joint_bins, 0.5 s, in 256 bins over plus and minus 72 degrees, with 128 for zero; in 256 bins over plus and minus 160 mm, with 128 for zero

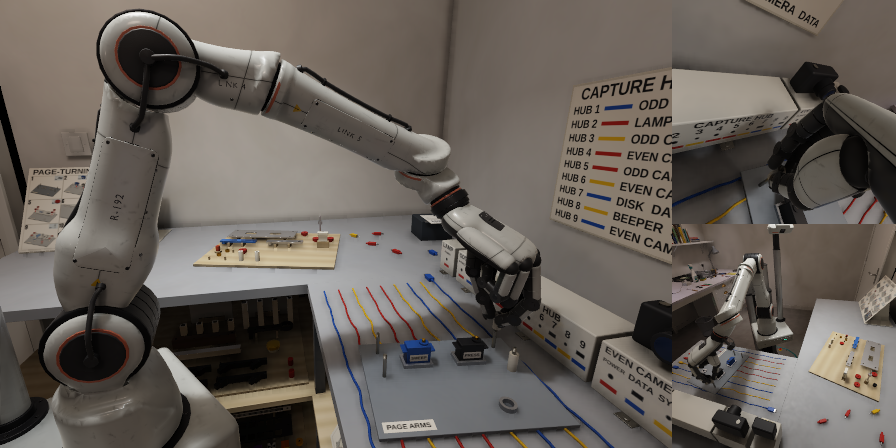R joints 27 11 102 -60 61 67, 541 -370 81, 3 -4 -100, 6 -100 4, 0, tips 22 56 176, 34 79 178, 8 77 178, -15 61 79, -31 60 72. Torso joints 333. Base. Camera -17 -500 380, 71 65 -27, 67 -74 0

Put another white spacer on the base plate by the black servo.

128 128 129 128 127 129 0 128 128 128 128 128 128 128 128 128 128 128 128 128 128 128 128 128 128 128
